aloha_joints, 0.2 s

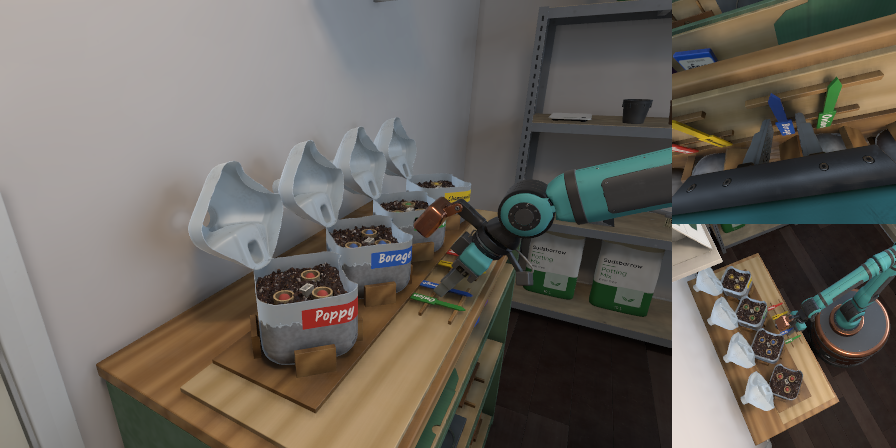R joints -20 -18 131 -1 32 2, 541 173 27, 54 19 -82, -32 95 0, 32. Camera 124 787 436, 73 -59 -36, -64 -77 -2
[-0.350, -0.318, 2.282, -0.021, 0.566, 0.034, 0.29]

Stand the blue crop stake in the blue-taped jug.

[-0.349, -0.317, 2.283, -0.019, 0.565, 0.031, 0.27]
